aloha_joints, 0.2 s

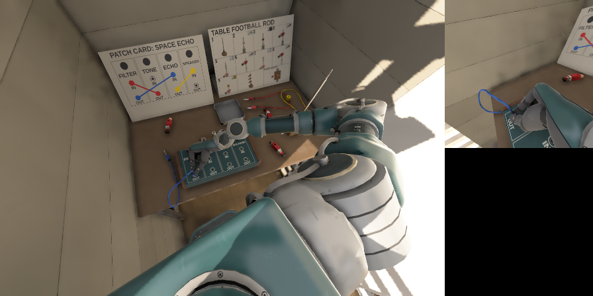R joints 30 64 -69 116 110 -28 -9, 331 -45 827, -44 61 -66, 80 60 2, 0, tips 19 37 126, 17 51 126, 6 44 67, -10 41 59, -21 41 54. Torso joints 697. Head -30 63. Camera 104 -37 1398, 39 -22 -89, -50 -87 0
[0.530, 1.117, -1.203, 2.027, 1.925, -0.488, -0.154, 0.00, 0.019, 0.037, 0.126, 0.017, 0.051, 0.126, 0.006, 0.044, 0.067, -0.010, 0.041, 0.059, -0.021, 0.041, 0.054, 0.697, -0.522, 1.098]

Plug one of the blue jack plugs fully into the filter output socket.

[0.524, 1.109, -1.223, 2.020, 1.895, -0.478, -0.145, 0.00, 0.016, 0.049, 0.122, 0.018, 0.044, 0.123, 0.006, 0.044, 0.069, -0.010, 0.042, 0.061, -0.021, 0.040, 0.055, 0.695, -0.521, 1.098]
